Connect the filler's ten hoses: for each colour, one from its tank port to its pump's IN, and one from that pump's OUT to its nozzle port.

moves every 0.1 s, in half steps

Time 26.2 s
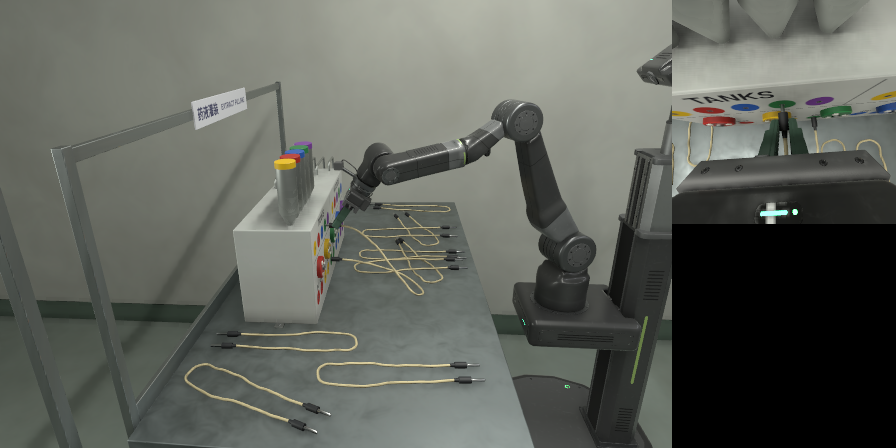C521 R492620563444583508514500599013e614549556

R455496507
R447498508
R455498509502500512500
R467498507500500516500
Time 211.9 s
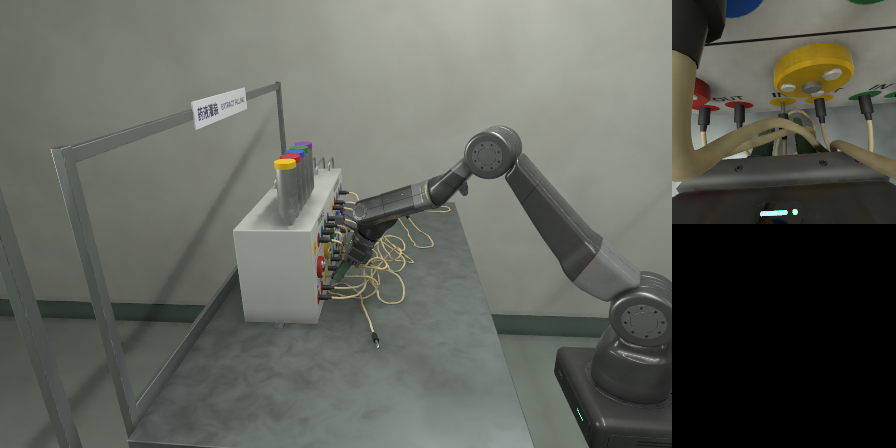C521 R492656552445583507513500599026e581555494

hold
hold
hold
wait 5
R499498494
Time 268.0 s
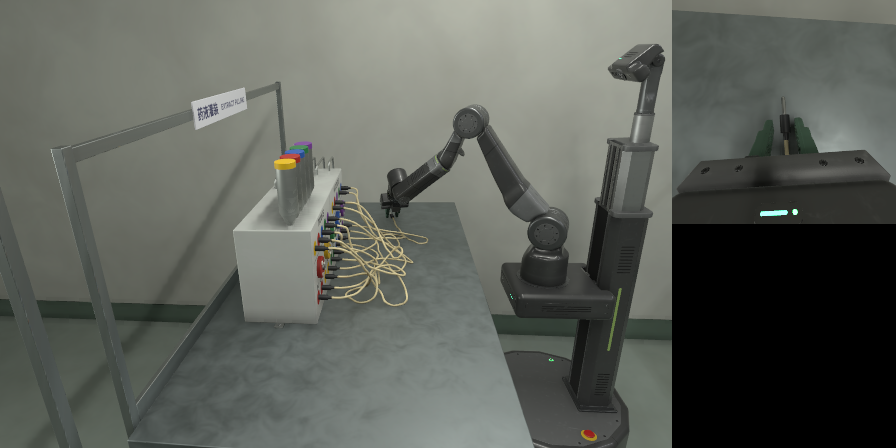C521 R550669711495582557600500508030e607561635

hold
hold
R502498500500500500470
hold
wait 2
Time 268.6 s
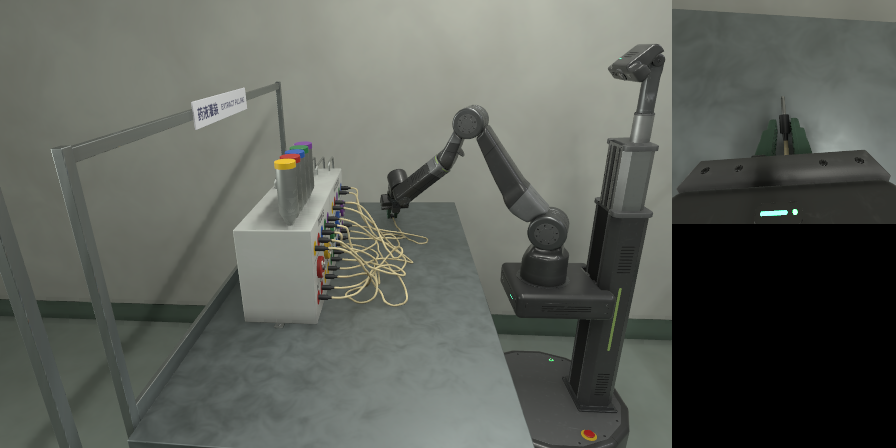C521 R550669711495582557600500508014e607561636

R502498498
hold
R502492498
R502480498
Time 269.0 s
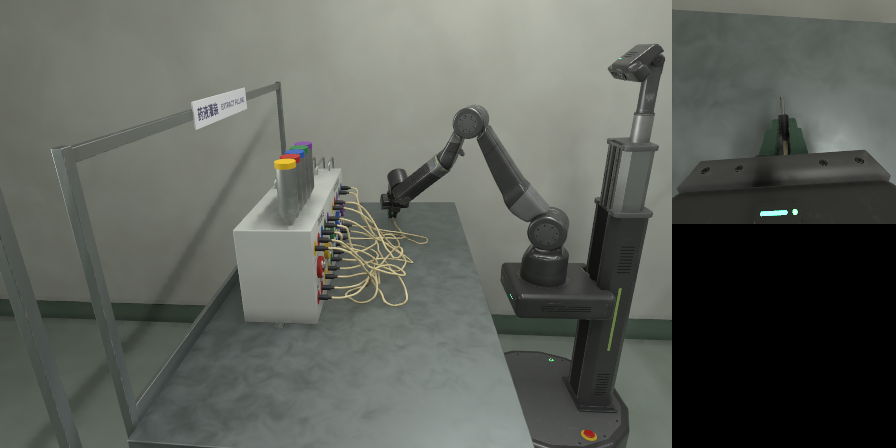C521 R550668711495582557600500508013e607561635

R502456498
R501430494500498500500
R501414478500492500500
R501410456500482500500
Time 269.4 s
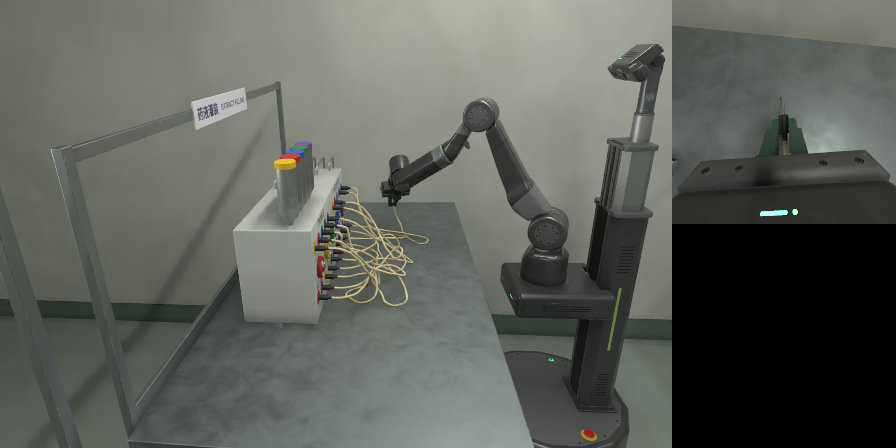C521 R550653707492582557599500513013e614555631

R500420436500472500500
R501440419500466500500
R500456411500462500500
R499466407500460500500
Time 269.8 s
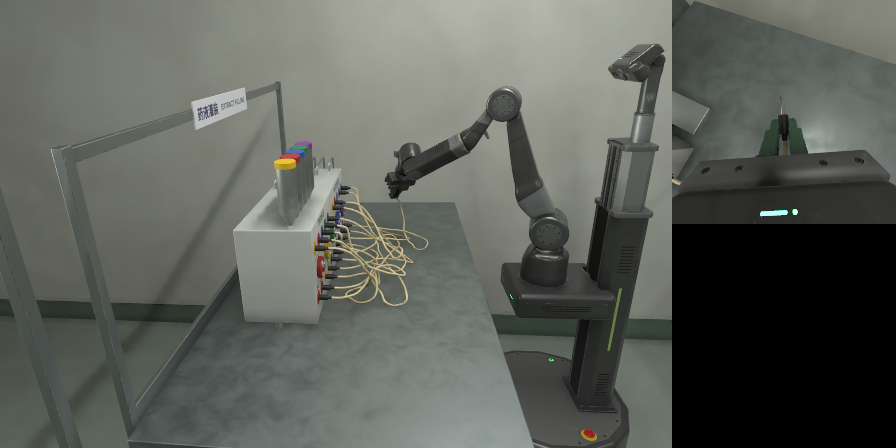C521 R549641692480582554594500535012e628546619

R497470408500460500500
R493472408500458500500
R487472409498458500500
R483472409498460498500
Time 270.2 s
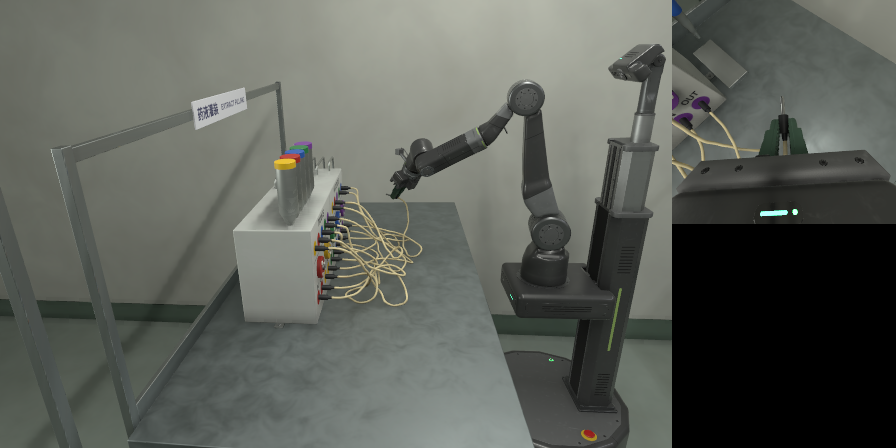C521 R547634669462582543575500566012e640541611

R475472410500460498500
R469472411500458500500
R464472414498460500500
R460472414498460500500
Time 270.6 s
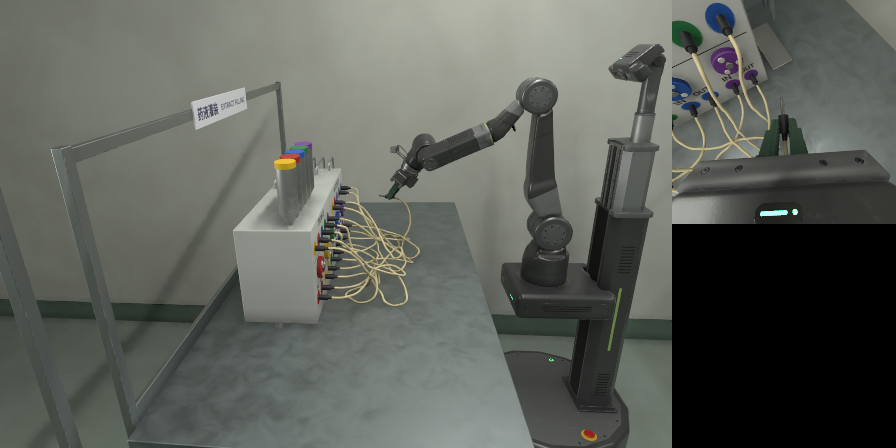C521 R540628650451582530552500586012e646539606

R456474417498460500500
R452474419500460500500
R443476424500462500500
R431478430498466500500
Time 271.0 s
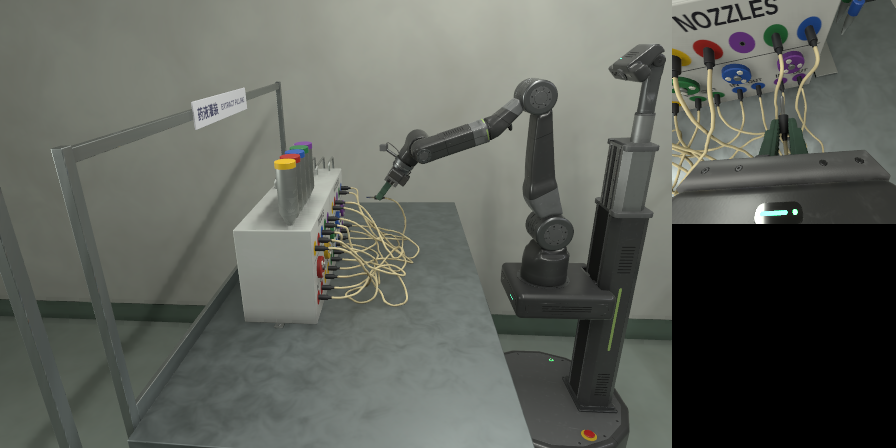C521 R528622632444582514524500597012e645539604

R421484449498474500500
R419494475500484500500
R431500494500492500500
R454500501
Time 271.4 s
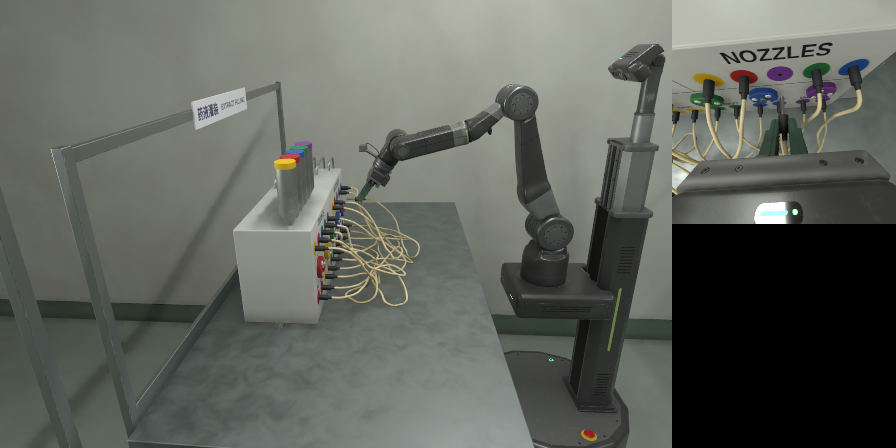C521 R511621627444582508513500599013e631543604

R476498503
hold
hold
hold
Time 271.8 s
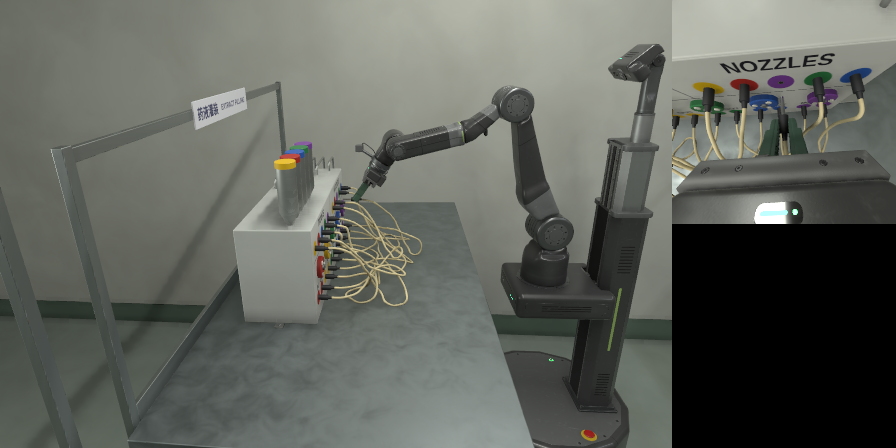C521 R509621627443582508513500599013e628544604

hold
hold
hold
R502498502
hold
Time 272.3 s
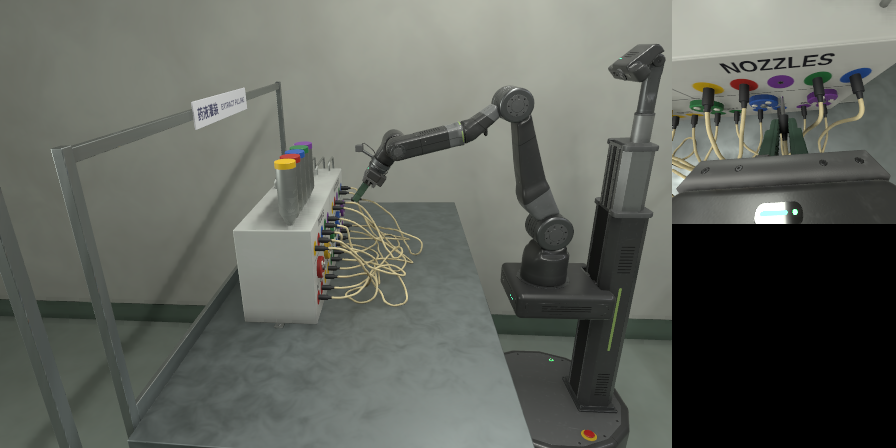C521 R509621627443582508514500599013e628544604

hold
hold
R498494500
R490490501
R484490502
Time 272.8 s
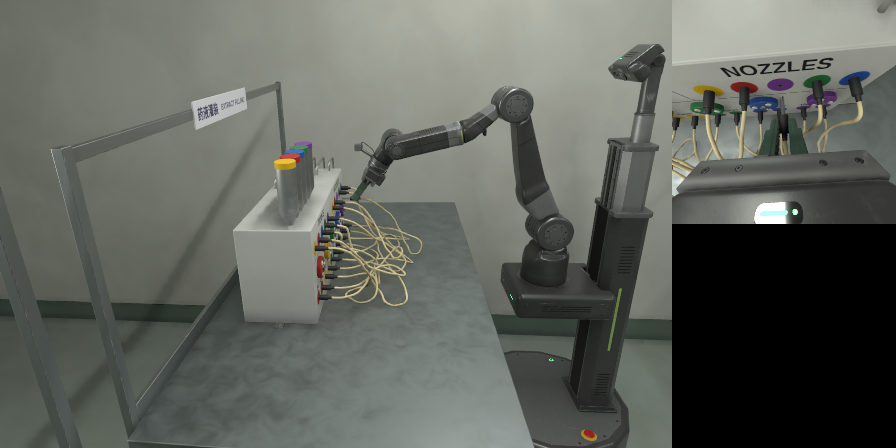C521 R508620628443582508514500599013e627544604

R480492502
R482496502
R482496504
R478498505
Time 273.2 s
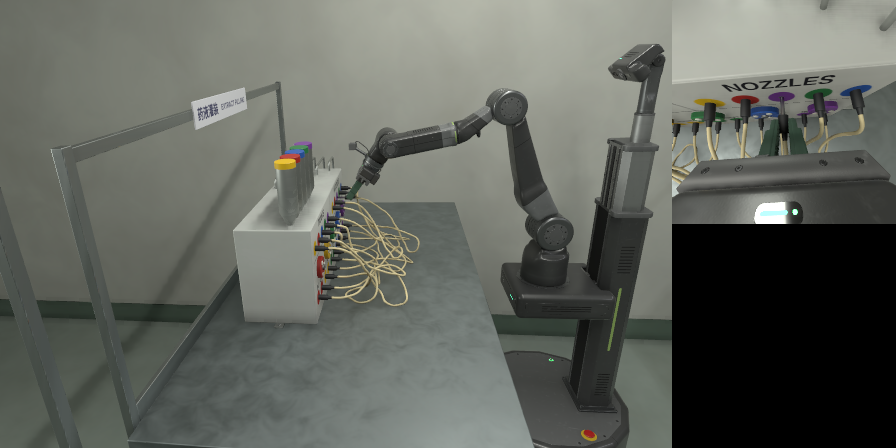C521 R503620628443582508513500599013e624546605

R472498505500500502500
R470498506501500506500
R464496506501500508500
R459498507
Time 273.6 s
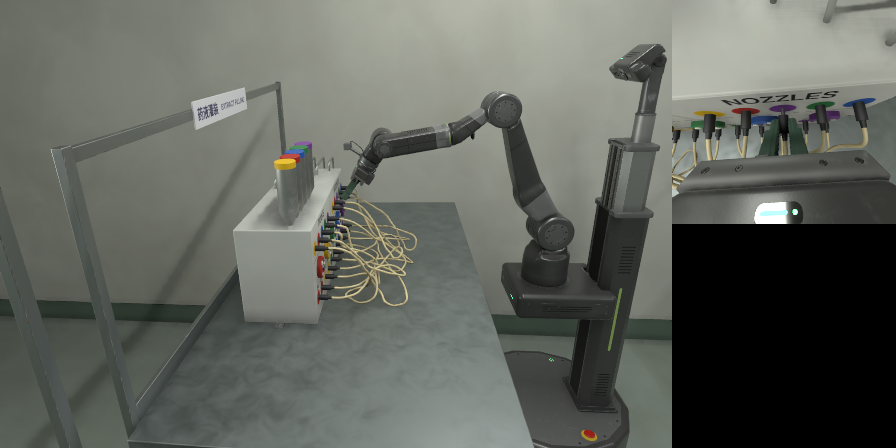C521 R499620629443582507513500599013e619548605

R453498508
R464498506501502510500
R468498506504500516500
R468498506503500512500
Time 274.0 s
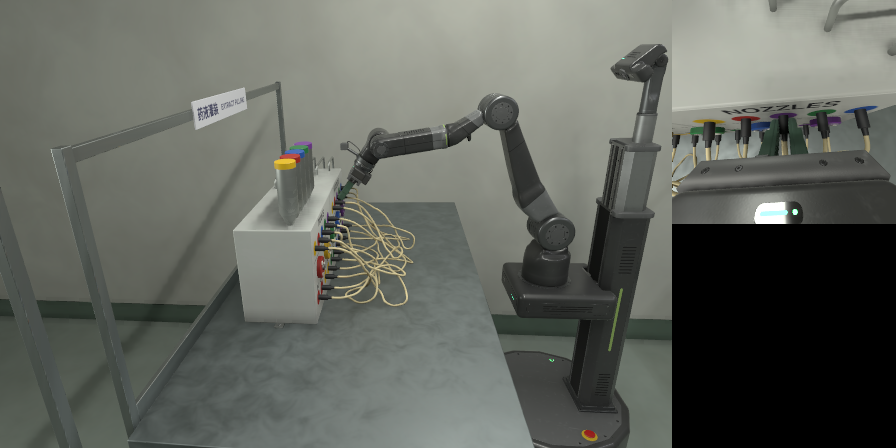C521 R497620629442581508513500599013e617549605

R472498505500500504500
R490498503500500502500
R508498501500500502500
R512498501
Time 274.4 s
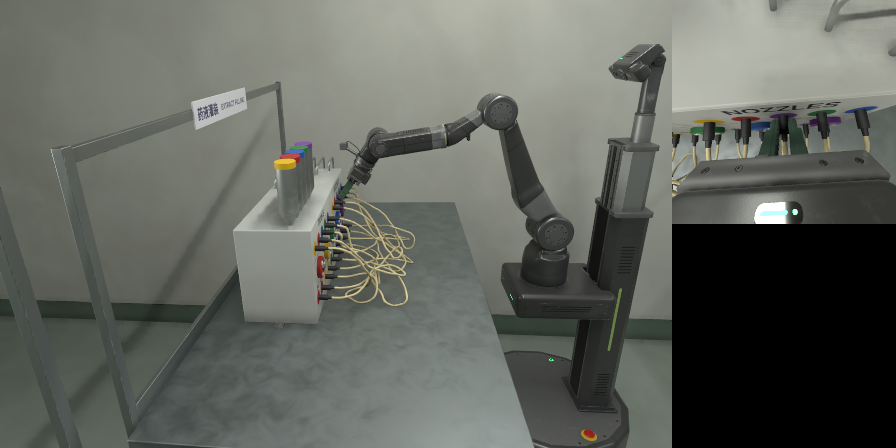C521 R497620629443582507513500599013e618549605

hold
hold
R510498501500500498513
hold
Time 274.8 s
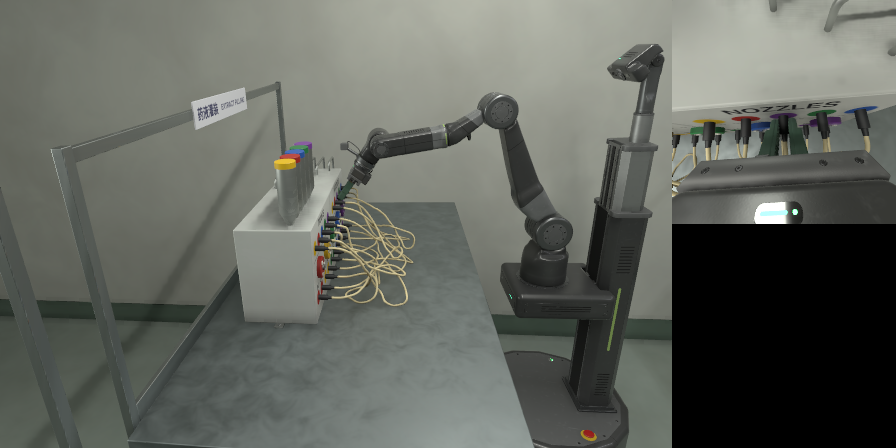C521 R497620629443582507513500599013e618548605

R510498501
hold
hold
hold
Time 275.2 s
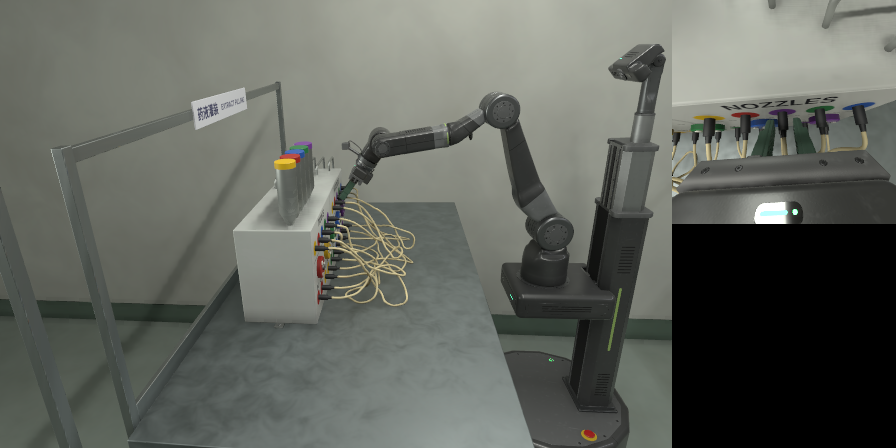C521 R498619629443582507513500599026e619548605

R502500500
R510494499
R520488498
R537478494
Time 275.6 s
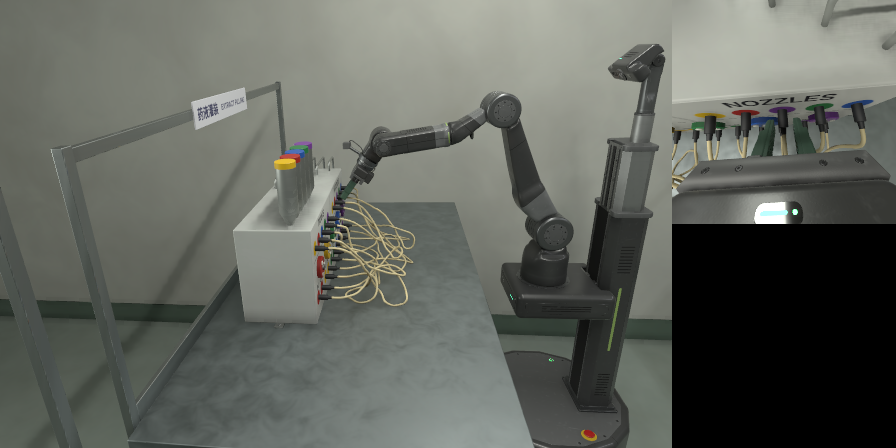C521 R499619629444582507513500599026e621547605

R553468490
R564460480
R567460468
R552466447
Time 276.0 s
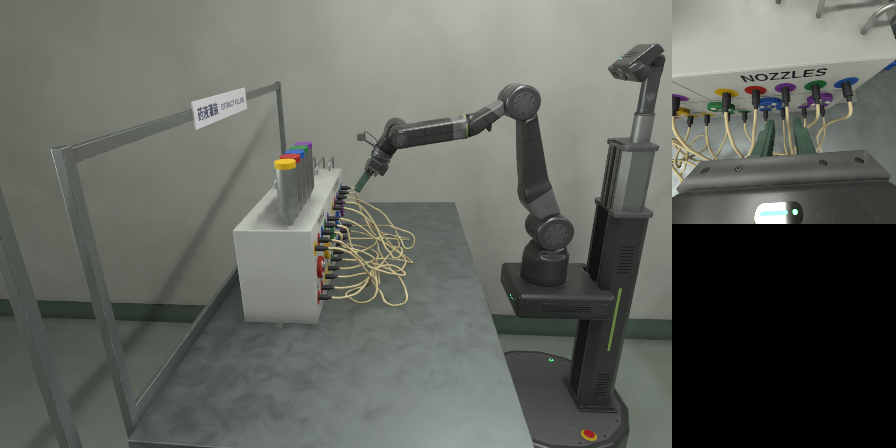C521 R513611624443582507513500599026e635542603

R536474431
R525482419502500500500
R516486417
R493496426
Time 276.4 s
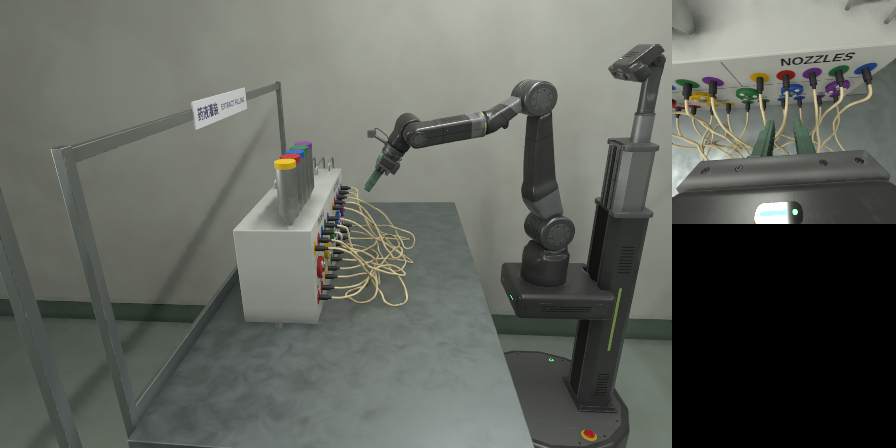C521 R519606607443582508514499599026e642540600

R471508441
R446524468
R433536496
R438544507
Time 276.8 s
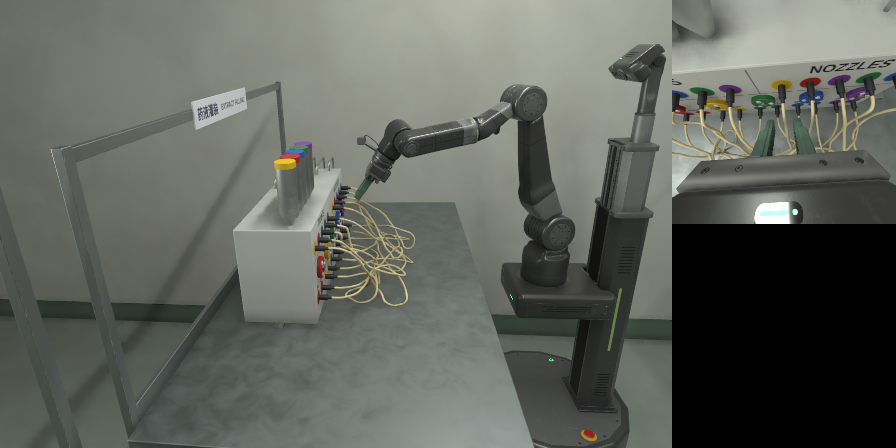C521 R510610599444582508513499599026e631543596

R455544507
R474534505
R488520503
R498508502
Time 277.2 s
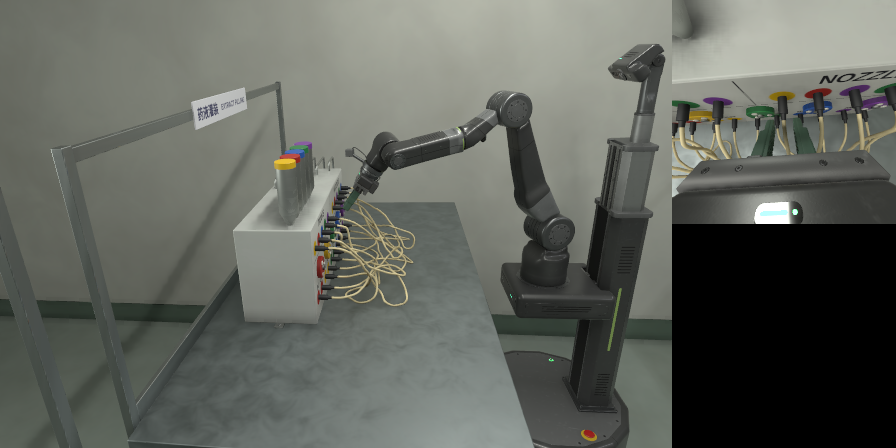C521 R501619601444582508513499599026e623547596

hold
hold
R502498500498500502483
hold
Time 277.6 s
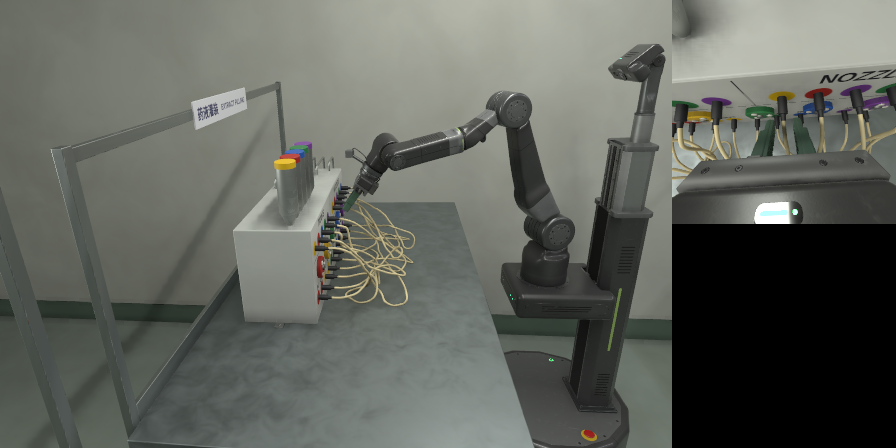C521 R500620601443582508513500599026e623547596

R502498502500500500500
hold
hold
hold
